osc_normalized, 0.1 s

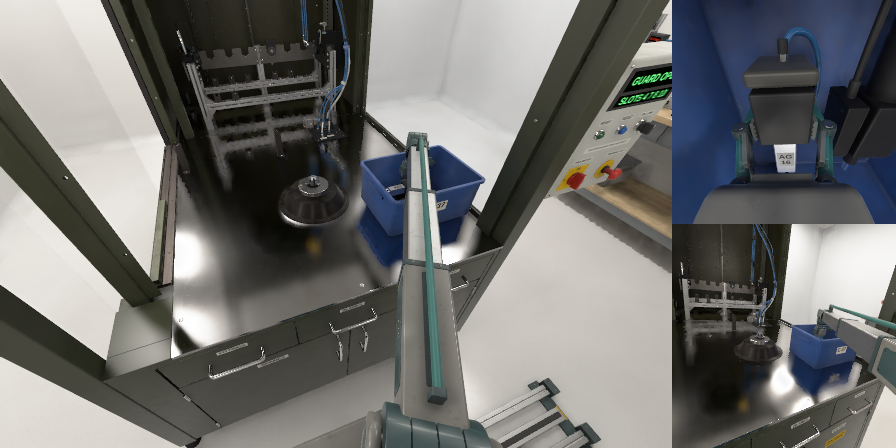R 891 -491 46, 0 0 -100, -100 -3 0, 53. Camera 34 142 801, 68 -24 -69, -33 -94 0

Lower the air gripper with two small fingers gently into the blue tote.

[-0.001, 0.000, -0.002, 0.000, 0.000, 0.000, 0.14]
